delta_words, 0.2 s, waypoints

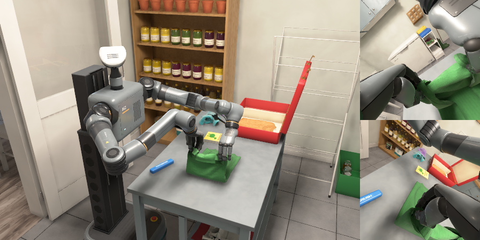R 48 799 1301, -5 100 -7, 51 8 85, 1, tips 18 43 121, 25 61 124, 6 61 124, -13 55 121. L 193 796 1228, -2 100 -8, 35 8 93, 2, tips 17 -43 121, 25 -62 125, 6 -61 125, -13 -56 121. Base. Camera 1748, -1 44 90, 100 2 0

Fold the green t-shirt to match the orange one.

R right 8 up 3 away 17 tipnear 1 tipleft 1 close 1t503521490i499483493m500492496r500500500 L right 9 up 3 away 17 tipnear 1 tipleft 1 close 2t503478489i499518493m500509496r500500500
